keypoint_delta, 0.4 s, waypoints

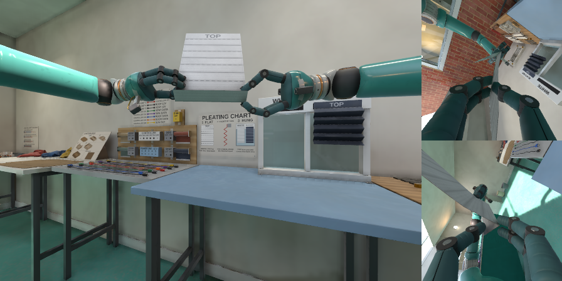R 91 -108 398, -99 12 6, 13 94 30, 19, tips 0 -19 146, 12 18 147, -12 18 147. L -80 -151 426, 98 -5 -17, 18 40 90, 0, tips 0 7 144, 12 -3 146, -12 -6 145. Base. Head 0 0. Camera 983, 0 0 100, 100 0 0

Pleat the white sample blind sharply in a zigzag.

R499498506502514505498485489t500510500i500490500m500492500 L500500500t500472481i500525485m500524485 B500500500
